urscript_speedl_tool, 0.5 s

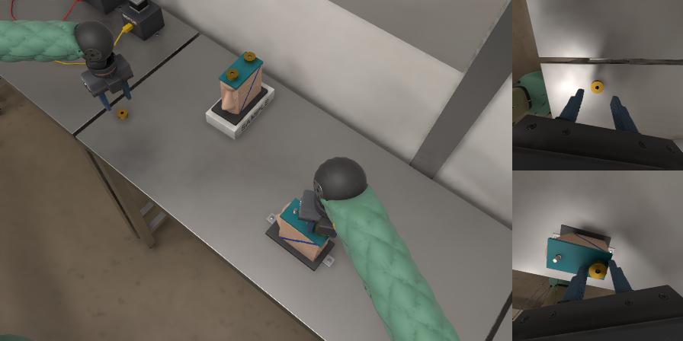R 152 882 357, 0 100 0, 98 0 -20, 40. L -348 947 741, 0 100 0, 78 0 62, 49. Camera 1879, 1 87 49, 100 -2 0

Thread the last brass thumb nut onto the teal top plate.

speedl(in_tool([-0.001, 0.001, 0.000, 0.00, 0.00, -0.52]), a=5) # right
rq_move(255) # right
speedl(in_tool([0.000, 0.000, 0.000, 0.00, 0.00, 0.00]), a=5) # left
rq_move(141) # left
